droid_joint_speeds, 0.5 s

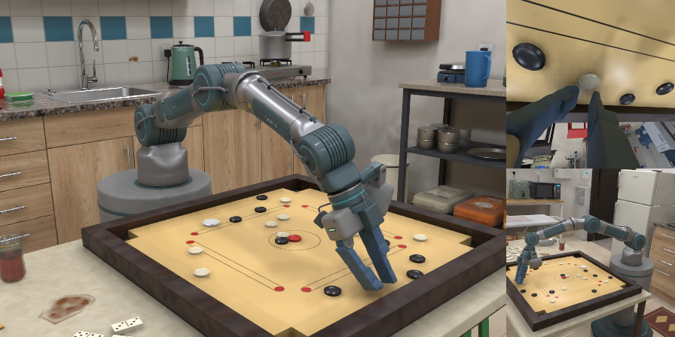R joints 41 64 43 19 52 -13, 713 -501 788, 44 -3 -90, 55 80 24, 21. Torso joints 22. Base. Camera 752 -1373 1214, -29 92 -26, 95 30 -2

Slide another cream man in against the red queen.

[0.00, -0.19, 0.36, -0.03, 0.02, 0.00, 0.77, 0.000, 0.000, 0.000, 0.000]
